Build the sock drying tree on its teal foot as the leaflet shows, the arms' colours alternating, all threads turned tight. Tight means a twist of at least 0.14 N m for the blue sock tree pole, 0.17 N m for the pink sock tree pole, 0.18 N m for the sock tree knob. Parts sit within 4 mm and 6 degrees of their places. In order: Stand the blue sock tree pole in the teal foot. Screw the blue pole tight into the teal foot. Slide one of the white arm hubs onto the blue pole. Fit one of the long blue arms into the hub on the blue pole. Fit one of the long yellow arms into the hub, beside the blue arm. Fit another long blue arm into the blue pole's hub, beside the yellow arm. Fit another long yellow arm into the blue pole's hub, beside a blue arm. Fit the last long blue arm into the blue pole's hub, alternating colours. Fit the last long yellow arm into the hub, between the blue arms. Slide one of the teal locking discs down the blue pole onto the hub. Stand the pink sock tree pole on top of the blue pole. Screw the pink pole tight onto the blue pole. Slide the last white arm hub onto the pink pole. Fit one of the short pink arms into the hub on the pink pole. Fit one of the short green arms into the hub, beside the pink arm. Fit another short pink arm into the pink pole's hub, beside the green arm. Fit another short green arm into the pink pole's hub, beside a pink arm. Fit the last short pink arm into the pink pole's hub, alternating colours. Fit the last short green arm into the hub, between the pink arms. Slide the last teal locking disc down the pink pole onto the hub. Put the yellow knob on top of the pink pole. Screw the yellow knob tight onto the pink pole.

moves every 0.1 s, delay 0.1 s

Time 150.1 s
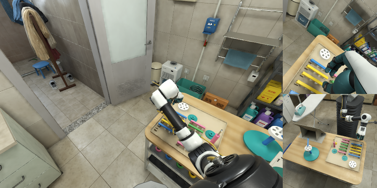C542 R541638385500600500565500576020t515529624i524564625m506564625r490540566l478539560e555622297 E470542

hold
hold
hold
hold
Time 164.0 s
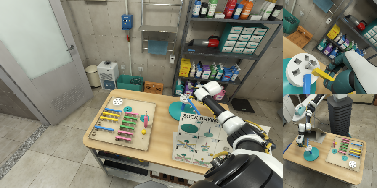C542 R592651412502599512521488597006t515535624i524557625m506557626r490543556l478542551e583598302 E470542

R498503495500507500500t504523490m499487493
R497500492500514499500
R496499489500518499500
R495498489500519500500
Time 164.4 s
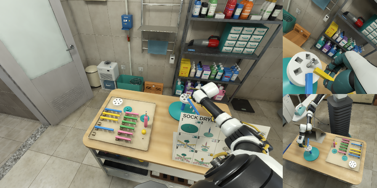C542 R591653411503599511529488595006t515535624i524557625m505557626r490543556l478542551e582600301 E470542

R494498490500519500500
R494498491500520500500
R493498491500520499500
R493498491500519499500
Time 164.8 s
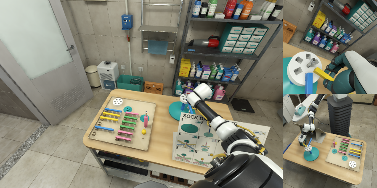C542 R589653408506599510552488584006t515535624i524557625m505556625r490543556l478542551e579604300 E470542

R492498491500519500500
R492498492500519500500
R492498492500519500500
R491499493499519500500
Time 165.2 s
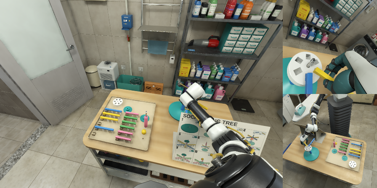C542 R586652404508599509574488566006t515535624i524557625m505556625r490543556l478542551e570609302 E470542

R491499493499519500500
R491498494499520499500t502523491
R491498495500520499500
R490498495500518499500
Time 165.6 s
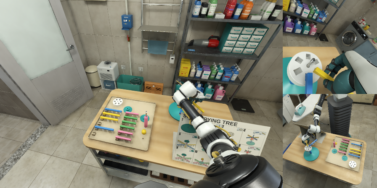C542 R584653402510599506587489547006t515535624i524557625m505556625r490543556l478542551e563611306 E470542

R493498496500512500500
hold
hold
hold
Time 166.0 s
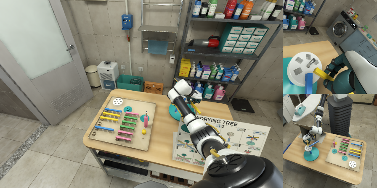C542 R582652401511599504594488531006t515535624i524557625m505556625r490543556l478542551e556612310 E470542

hold
Rt501512496i498494498m500494497
Rt500501500i500500501m500499500
Rt500498500i500502500m500502500
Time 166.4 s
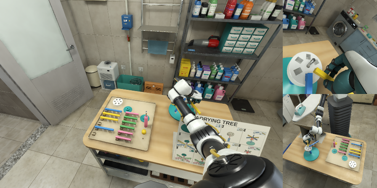C542 R581653401511599504594488532007t515535624i524557626m505557626r490543556l478542551e556612310 E470542

Rt500496500i500504500m500504500
Rt500495500i500507499m500507499r500499502l500499501
Rr501497503l501498505
Rt500499500i500503500m501503500r500498506l501499503
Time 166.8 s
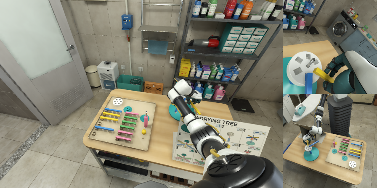C542 R581653401511599504594488532018t515530624i524563625m505563625r490542557l478541552e556612310 E470542

Rr500499504l501498503
R499494499l501498503
R499487499r500500502
R497474498500499500500r500500502
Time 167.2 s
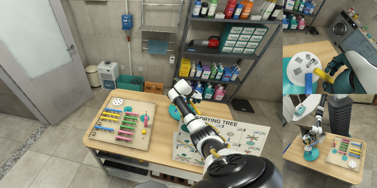C542 R581652401511599504594488532020t515529624i524565626m506564625r490540562l479538557e556612310 E470542

R492460496500498500500r500500502l500500502
R479459492499494501500r500500502
R461474487499489502500r500500502
R446489482498485503500r500500502l500501501
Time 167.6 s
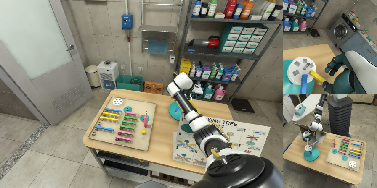C542 R574638399510599504592490539020t515530624i524565626m506564625r490540565l479538559e559611309 E470542

R440496480498484503500
R440497481497483503500
R440498481497483503500
R439498481497483503500
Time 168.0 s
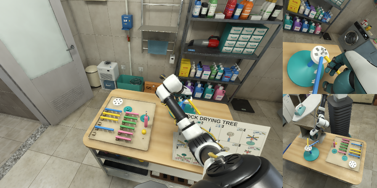C542 R554638393506600503583494556020t515530624i524565626m506564625r490540566l478539560e554617305 E470542

R439498481498483503500
R444497482498484503500
R450497484498486503500
R464498488498490502500
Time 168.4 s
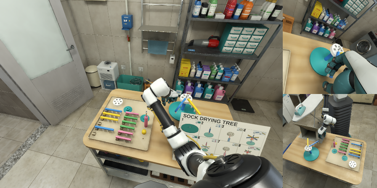C542 R532637386502600501569498573020t515530624i524565626m506564625r490540566l478539560e540624300 E470542

R481498494
R495498498
hold
hold
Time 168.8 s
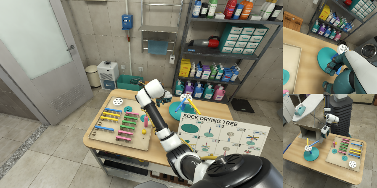C542 R525637385501600500564500577020t515530624i524565626m506564625r490540566l478539560e533625298 E470542

hold
R499498498
B501501504
B503506514
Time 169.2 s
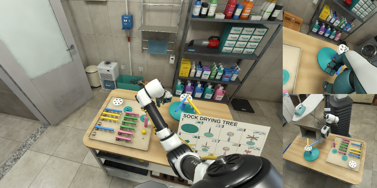C542 R525637384500600500564500577020t515530624i524565626m506564625r490540566l478539560e533625298 E470542

B505512529
B508518544
B510523557
B512527566
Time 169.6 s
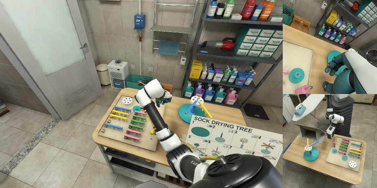C542 R524637384500600500564500577020t515530624i524565626m506564625r490540566l478539560e534625297 E470542

B512529572
B512530573
B512528570
B511526565
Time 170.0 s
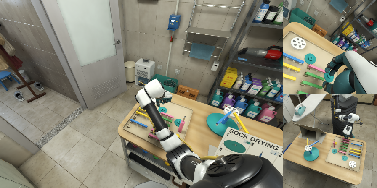C542 R525637384501600499564500577020t515530624i524565626m506564625r490540566l478539560e536625296 E470542

B509523557
B507517544
B505511529
B503505513
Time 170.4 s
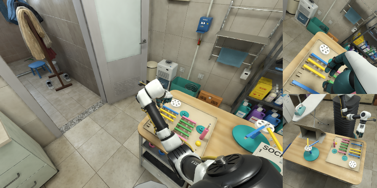C542 R526637384501600500564500577020t515530624i524565626m506564625r490540566l478539560e535625298 E470542

hold
hold
hold
hold
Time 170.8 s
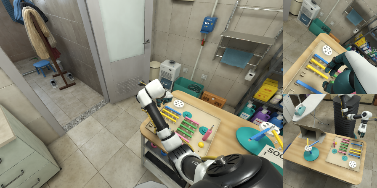C542 R525637384500600500564500577020t515530624i524565626m506564625r490540566l478539560e533625298 E470542

hold
hold
hold
hold
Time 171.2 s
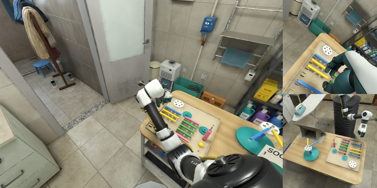C542 R525637384500600500564500577020t515530624i524565626m506564625r490540566l478539560e533625298 E470542

R500509499
R500521499
R500537499
R501547499
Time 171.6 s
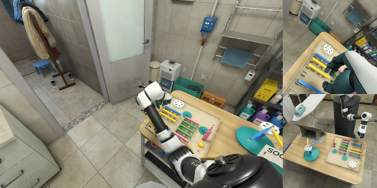C542 R525643385500600500564500577020t515530624i524565626m506564625r490540566l478539560e533626296 E470542

R501554499
R501555499
R500550499
R500544499
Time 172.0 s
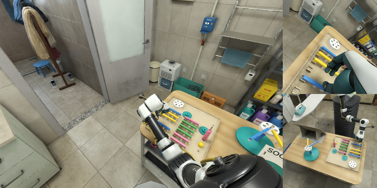C542 R525663385501600499564500577020t515530624i524565626m506564625r490540566l478539560e534629291 E470542

R500533499
R500523499
R500510499
hold
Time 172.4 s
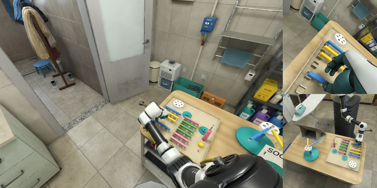C542 R525676385500600499564500577020t515530624i524565626m506564625r490540566l478539560e533630288 E470542

hold
R499498499
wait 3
R499499500
hold
hold
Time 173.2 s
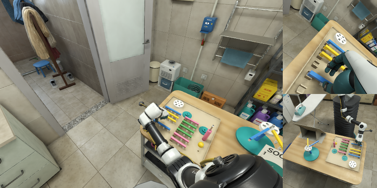C542 R525676385500600500564500577020t515530624i524565626m506564625r490540566l478539560e532630288 E470542

R500498499
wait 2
R500509499
R500519499
R499522498
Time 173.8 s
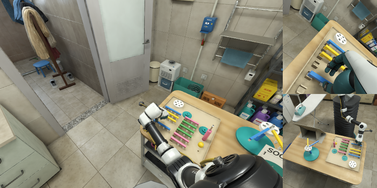C542 R525677385500600500564500577020t515530624i524565626m506564625r490540566l478539560e532630288 E470542

R499516499
R499508499
hold
hold
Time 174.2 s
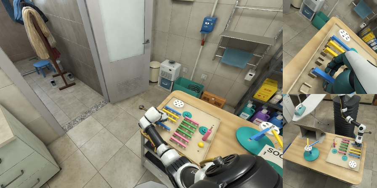C542 R525685385500600500564500577020t515530624i524565626m506564625r490540566l478539560e531630288 E470542

hold
Rt500504500i500495500m500495500
hold
Ri500494500m500494500
Rt500503501i500494500m500494500
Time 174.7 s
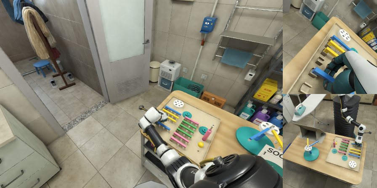C542 R525685385500600500564500577012t515533624i524560626m506560626r490540566l478539560e531630288 E470542

Rt500503501i500494500m500494500
Rt501504499i499497499m500498499
Rt502515494i498494497m500495496r500500498l501500498
Rt503524490i498490495m499491494r500500497
